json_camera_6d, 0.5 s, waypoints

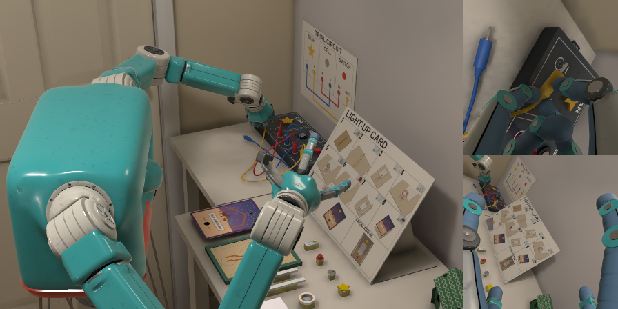R 136 36 1400, 30 -38 88, 94 24 -22, 126, tips 0 -73 123, 72 0 123, 0 72 123, -72 0 123. L 103 -100 2390, 25 40 88, -34 -82 47, 0, tips 0 25 123, 9 0 124, 0 17 79, -6 0 124. Base. Camera 1159, -2 -87 -50
{"right": {"position": [0.136, 0.036, 1.400], "rotation": [0.129, -0.894, -0.428, 0.944, 0.243, -0.222], "gripper": 0.126, "thumb": [0.000, -0.073, 0.123], "index": [0.072, 0.000, 0.123], "middle": [0.000, 0.072, 0.123], "ring": [-0.072, 0.000, 0.123]}, "left": {"position": [0.103, -0.100, 2.390], "rotation": [-0.906, 0.417, 0.072, -0.338, -0.816, 0.469], "gripper": 0.000, "thumb": [0.000, 0.025, 0.123], "index": [0.009, 0.000, 0.124], "middle": [0.000, 0.017, 0.079], "ring": [-0.006, 0.000, 0.124]}, "base": [0.000, 0.000, 0.000]}

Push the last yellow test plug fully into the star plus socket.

{"right": {"position": [0.136, 0.037, 1.400], "rotation": [0.130, -0.894, -0.428, 0.944, 0.243, -0.222], "gripper": 0.126, "thumb": [0.000, -0.073, 0.123], "index": [0.072, 0.000, 0.123], "middle": [0.000, 0.072, 0.123], "ring": [-0.072, 0.000, 0.123]}, "left": {"position": [0.102, -0.112, 2.387], "rotation": [-0.740, 0.670, -0.067, -0.576, -0.578, 0.578], "gripper": 0.000, "thumb": [0.000, 0.025, 0.124], "index": [0.003, 0.000, 0.121], "middle": [0.000, 0.017, 0.080], "ring": [0.002, 0.000, 0.120]}, "base": [0.000, 0.000, 0.001]}
